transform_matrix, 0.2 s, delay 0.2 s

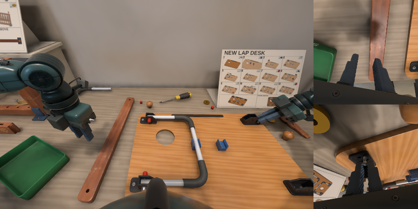R 498 -474 43, 10 63 -77, -99 15 -1, 9. L 346 226 133, -1 0 -100, -32 -95 1, 28. Base. Head 0 40. Camera 114 0 451, 77 0 -64, 0 -100 0
right matrix: -0.106 -0.989 0.101 0.498 -0.762 0.146 0.631 -0.474 -0.639 -0.010 -0.769 0.043; gripper: 0.009
left matrix: 0.947 -0.321 -0.008 0.346 -0.321 -0.947 -0.004 0.226 -0.006 0.006 -1.000 0.133; gripper: 0.028
base: 0.000 0.000 0.000
head: 0.000 0.699

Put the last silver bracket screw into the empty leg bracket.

right matrix: -0.105 -0.989 0.101 0.498 -0.762 0.146 0.631 -0.475 -0.639 -0.011 -0.769 0.038; gripper: 0.000
